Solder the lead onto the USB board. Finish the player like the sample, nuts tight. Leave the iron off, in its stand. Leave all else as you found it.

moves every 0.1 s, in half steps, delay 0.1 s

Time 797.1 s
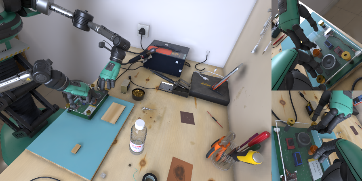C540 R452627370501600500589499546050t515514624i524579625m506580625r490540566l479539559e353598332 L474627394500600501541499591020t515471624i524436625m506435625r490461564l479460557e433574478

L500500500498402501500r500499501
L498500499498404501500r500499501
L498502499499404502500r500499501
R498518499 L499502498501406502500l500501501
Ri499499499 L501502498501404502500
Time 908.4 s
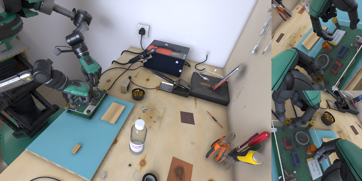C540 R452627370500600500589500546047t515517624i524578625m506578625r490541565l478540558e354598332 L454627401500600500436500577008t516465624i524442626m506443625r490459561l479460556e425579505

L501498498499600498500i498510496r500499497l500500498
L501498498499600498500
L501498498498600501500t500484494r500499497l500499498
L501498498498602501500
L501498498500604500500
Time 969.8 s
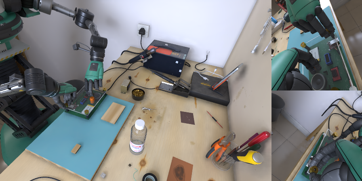C540 R435627366500600500528500596008t514535624i523559625m506558625r490542556l478542551e352594327 L458627391500600501510499599040t515481625i524425625m506426625r490460566l479460559e431577492

R502500499500560500500
R501500502500560500500t506518494i498491497m500493497r500501500 Li500499500
R501498502499554498500t508520492i498489496m500492496 Lt500497500
R502498501501534498500t509523491i498488496m500491496
R502500499t509526489m499488494
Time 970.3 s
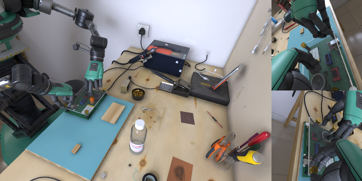C540 R435627366500600500573500568007t513535624i524558625m506558625r490543556l478542551e341598325 L458627391500600501510499599040t515481625i524426626m506426625r490460566l479460559e431577492

R502500499500502500500t508524491i497490497m499489495 Lt500497499
Rt509526489i497489496m500488494
Ri497489495
R504500499501504502500 Lt501496500i500499500
R502500499501520502500
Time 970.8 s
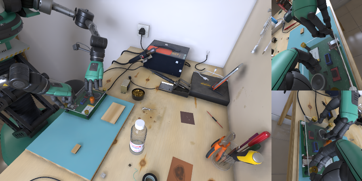C540 R435627366501600500575499566007t513536624i524558625m507557625r490543556l478542551e341598325 L458628391500600500510500599041t515482624i524426626m506426625r490460566l479460559e431577492

R502500499500532500500
R502500499500524500500 Lt501496500
R502500499500510500500
Rt511526489m498486493 L500514500t501496500i501500500
hold
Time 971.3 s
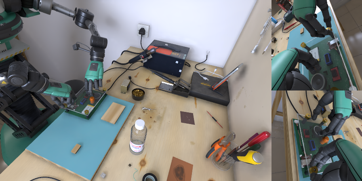C540 R435627366500600500584500554007t512536624i524557625m507558625r490543556l478542551e339599325 L458628391500600500510499599040t515481624i523425625m506426625r490460566l479460559e431577492

R502500499500506500500
R502500499500528500500
R502500499500546500500 L498516501t500495500
R502500499500536500500t512526489m500487494
L498514501
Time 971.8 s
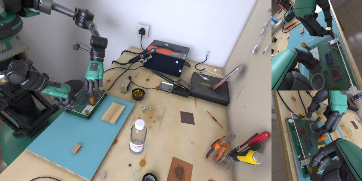C540 R435627366500600500593499536007t512536624i524557625m505558625r490543556l478542551e337601327 L458627391500600501510499599040t515481624i524425625m506426625r490460566l479460559e431577492

Li499500499
hold
R502500499500506500500 L498516501i499500500
R502500499500522500500t512526488
R502500499500534500500 Lt501496499
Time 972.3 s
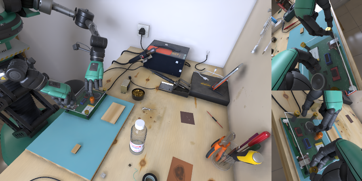C540 R435627366501600500595499532007t513536624i524557625m506558625r490543556l478542551e337601327 L458627391500600501510499599040t515481625i523425625m506426625r490460566l479460559e431577492

R502500499500528500500 L500514500
Li501501500
Rt513526489i497488496m499486493 Lm500499500
L498516501
hold
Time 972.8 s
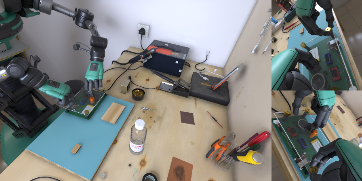C540 R435627366501600500599499517007t514536624i524557625m506558625r490543556l478542551e337603329 L458628391500600500510500599038t515479624i524426625m506426625r490460566l479460559e431577492

Lt500499501
Li500500501
R504502499501506502500 Lt500500501
R502502499501526502500
R502500499500542500500 Lt501501500i500499500
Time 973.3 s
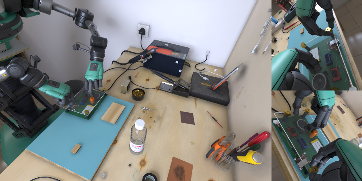C540 R435627366500600500599500514007t515535624i524557625m506558625r490543556l478542551e337604329 L458627391500600500510500599037t515478624i524427626m506425625r490460566l479460559e431577492

R502500499500534500500
R502500499500516500500 L501516502t501502500
hold
Lt500503501
R502502499498506501500 Li500498500
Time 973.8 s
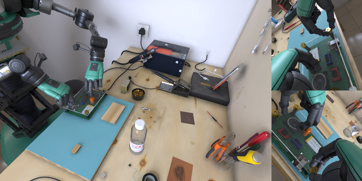C540 R435627366501600501600499496007t515535624i524557625m506558625r490543556l478542551e338605332 L458628391500600500510500599038t515479624i524427625m506425625r490460566l479460559e431577492

R502502499498522501500 Lt500503501
R502502499500536500500 Lt500504501
R502502499500528500500t513527488i497488495
R501502496t505524489i497490495m499484492 Lt500505501
R498500494501504502500t492516493i498491496m499486494 Lt500506501
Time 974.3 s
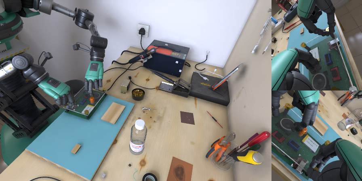C540 R436627367501600500598499479000t528547620i523555624m506556625r490543556l478542551e339607335 L458628391500600500510500599038t516478624i524425625m506425625r490460566l479460559e431577492

Lt499507501
Ri499489496
R499500496t491512494m500489494 Lt498507501
R506500500i498488495 Lt498508501
R514494504t492513494 Li500501500
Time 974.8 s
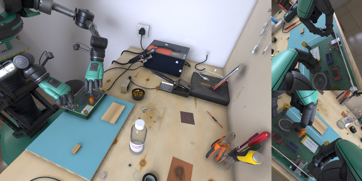C540 R436627367500600501598500478000t527549620i523556625m506554624r490543556l478542551e340607336 L458628391500600500510500599038t516478624i524425625m506425625r490460566l479460559e431577492

R514476506i498487495 Lt498509501
R512462505t495512494i498487495m500495497 L499516504
R515470500t493503498i499493497m500503501r500499502l500499501
R517488495t492487503i500503499m501516505r500498506l501499503
R513500496t491478504i501509500m501522505r500496507l501498508
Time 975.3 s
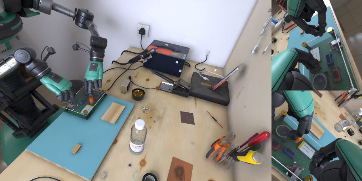C540 R439621367500600500597500478000t523548620i523557625m506547620r490543557l478541551e345606336 L457627391500600501510499599040t515481625i524426625m506425625r490460566l479460559e431577492

Rt494480504i501510501m500517504r500498507l501499505
hold
Rr500500502l500500502
Rr500500502
R504500499500496500500 Lt500503500
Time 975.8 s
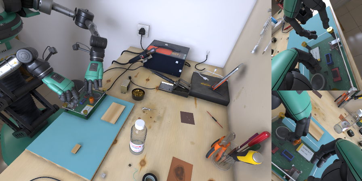C540 R440621367500600500598500478025t515527624i524567626m506567626r490540565l479540558e346606337 L458627391500600501510499599043t514483625i524426625m506425625r490460566l479460559e431577492

R509500495500484500500
R514500492500472500500 Lt500502500
R518502491500464500500 Lt501501500
R518502489500462500500
R520502488500462500500 Lt501500500
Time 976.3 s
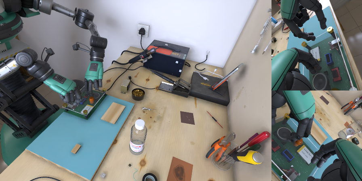C540 R443621366500600500600500498026t515526624i524567626m506567626r490540566l478540559e346603333 L458628391500600501510499599043t514484624i524426625m506425625r490460566l479460559e431577492

R520500488500462500500
R518502491500460500500 Lt501499500
R518500491500460500500
R518502491500462500500 Lt501498500
R520500490500462500500 Lt501498501
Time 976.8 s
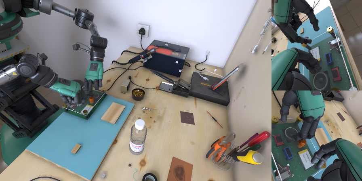C540 R447621363500600500595500532026t515526624i524567626m506567626r490540566l478540559e349599330 L458628391500600500510500599043t514483624i524425625m506425625r490460566l479460559e431577492

R518502491500460500500 Lt501497501
R518502491500460500500 Li499501500
R518502489501460502500
R520502488501462502500 Lt501497500
R520500490502462499500
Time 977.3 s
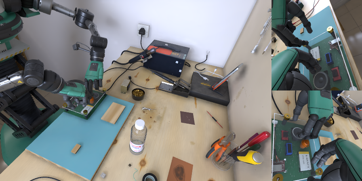C540 R452622361500600500578501563026t515526624i524567626m506567626r490540566l478540559e356594330 L458627391500600501510499599041t515482625i523426625m506425625r490460566l479460559e431577492

R518502491500460500500 Lt502497500i501500500
R518502489500460500500
R520502490500462500500 Lt502496500
R518500491500464500500 Li500499500
R514500492500468500500
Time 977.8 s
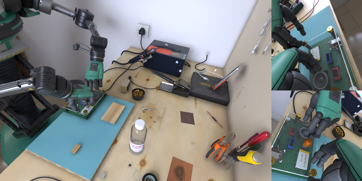C540 R456622359500600500553500585026t515526624i524567626m506567626r490540566l478540559e366588333 L458627391501600501510499599041t515482625i524426625m506425625r490460566l479460559e431577492

R509500495500480500500
hold
Lt501495499
hold
hold
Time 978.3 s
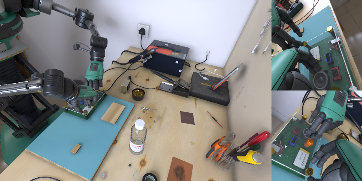C540 R457622358500600500542500591026t515526624i524567626m506567626r490540566l478540559e369585334 L458628391500600501510499599041t515482624i524425625m506425625r490460566l479460559e431577492

hold
R501504498
hold
Lt501494500i500500501
hold
hold
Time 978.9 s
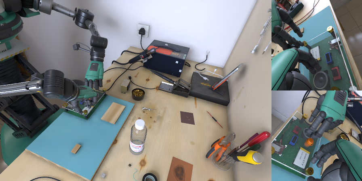C540 R457622358500600500542500591026t515526624i524567626m506567626r490540566l478540559e369586334 L458628391500600500510500599040t515481624i524426625m506425625r490460566l479460559e431577492

hold
hold
Li500499500
Lt500498500
Lt500499500
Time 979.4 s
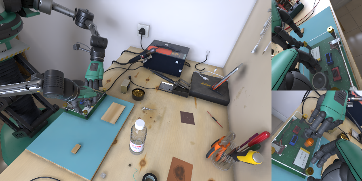C540 R457622358500600500542500591026t515526624i524567626m506567626r490540566l478540559e369586334 L458628391500600500510500599037t516478624i523427626m506425625r490460566l479460559e431577492

Lt500500501
R502504499 Lt500501501
R502512499 Lt500502501i501498500
R502520499t500502500i500499500m500499500
R502524499i500498500 Lt500503500
R502522499t500501500
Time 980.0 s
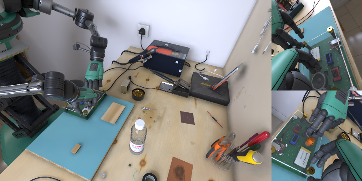C540 R458625358500600500542500591025t515527624i524567626m506567626r490540566l478540559e368586335 L458627391500600501510499599037t515478624i524425626m506425625r490460566l479460559e431577492

Lt499504500
hold
Rt500501500i500499500m500499500 Lt499504501i499500500
Rt500505500i500494500m500494500 Lt499505501
hold
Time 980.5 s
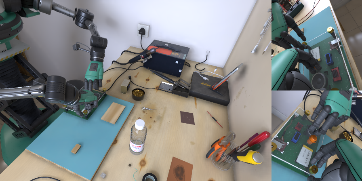C540 R458627358500600500542500591020t515529624i524564626m506565626r490540566l478540559e368587335 L458628391500600500510500599038t515479624i524425625m506425625r490460566l479460559e431577492

Rt500505500i500494500m500494500
Rt500505500i500499500m500494500 Lt500506501
R502502499t500505500m500499499
Rt500505498i499494498m500496498r500500499 Lt500507501
Rt501514495i498489497m500492496r500500497l500500498
Rt502518493i498487496m500489495l501500497 Lt500507501
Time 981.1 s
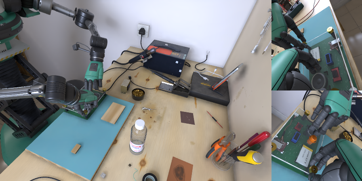C540 R458627358500600500542500591011t515534624i524560626m506560626r490540566l478540559e368587335 L458628391500600500510500599038t515479624i523426625m506425625r490460566l479460559e431577492

Rr500500497 Lt500508501
Rm499491496r500500497l501501498 Li501500500
Ri497489496r500500497l500500498
Rr500500497l500500498 Lt499509501
hold
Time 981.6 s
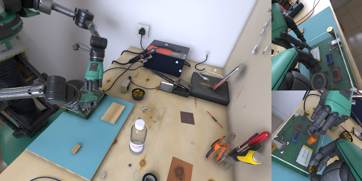C540 R458627358500600500542500591009t515535624i524560626m505558625r490540560l479540554e368587335 L458628391500600500510500599039t515479624i524426625m506425625r490460566l479460559e431577492

Rr500501497l500501498
Li499500500
R500500500 Lt500509501
Ri497488496m500493497r500501498l500501498
Lt499510501
hold
Rr499502499
R501500502500506500500
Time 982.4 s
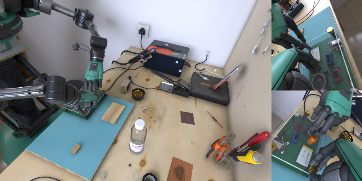C540 R458627358500600500542500591009t515535624i524560626m505558625r490542556l478542551e368587335 L458627391500600500510500599039t515480624i523426625m506425625r490460566l479460559e431577492

R501500502500524500500
R500500500500544500500 Lt499510500
R502500499500554500500
R502500499500556500500
R502500499500556500500
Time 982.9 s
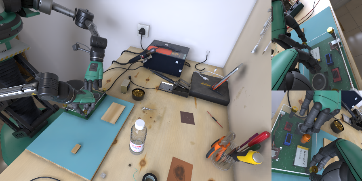C540 R457627358500600500571500571008t513535624i524558626m505559625r490543556l478542551e361592333 L457628391500600500510500599043t515484624i523425625m506425625r490460566l479460559e431577492

R502500499500552500500
R504500499500532500500t507519492i498489495m500490495 Lt500504501i501501500
Rt509522491i498489495m500488494 Lt501503501
R503500497498502501500t510524490i497488495m500487494 Lt501502501
L501518504t501501501i500501500
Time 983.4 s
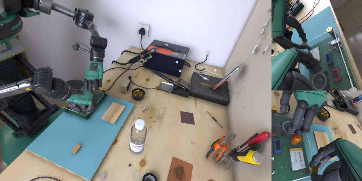C540 R458627358500600500586500552007t511536623i524556625m506559625r490543556l478542551e357595332 L458628391500600500510500599044t515484624i524425625m506425625r490460566l479460559e431577492

hold
R501500498500504500500t510524490 L499516504t500500501
R503500497500516500500e494500493
R503500497500526500500 Lt500499500
R503500497500522500500t511524490m499486493
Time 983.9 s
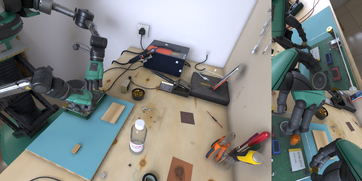C540 R458627358500600500590500543007t511536623i524557625m507559626r490543556l478542551e356595331 L458627391500600501510499599042t515483625i524426625m506425625r490460566l479460559e431577492

Lt501499500
Rt513524489 Lt501499500
Li500499500
R502502499500500500500 Lt501498500
hold
Rt514525489 Li499499500
Lt501497500
R502502499500500500500
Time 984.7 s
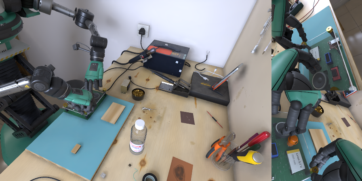C540 R458627358501600500592499540007t512536623i524556625m507559625r490543556l478542551e356596331 L458628391500600501510499599042t515482625i523425625m506425625r490460566l479460559e431577492

Rt515525489
hold
Lt501496499
Rt513523491i498490496
Rt506511497i499495498m499494497 Li501500501
Rt499500500i500501500m500501500 Lt502495500
Rt500499500
